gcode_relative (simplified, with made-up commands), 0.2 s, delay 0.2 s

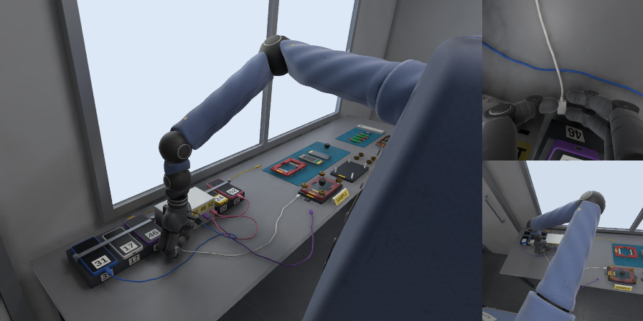R 684 -12 9, 5 2 -100, -32 95 1, 11, tips 0 -18 157, 15 15 159, -15 15 159. Base. Camera 39 439 707, 59 -68 -44, -74 -67 4

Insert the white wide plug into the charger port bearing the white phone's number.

G91 G1 X-2.9 Y0.2 Z10.7 A0.0 B0.0 C0.0 S2.4
M100 (thumb) 0.0 3.0 1.1
M100 (index) 0.0 -2.0 0.5
M100 (middle) 0.0 -3.1 1.0
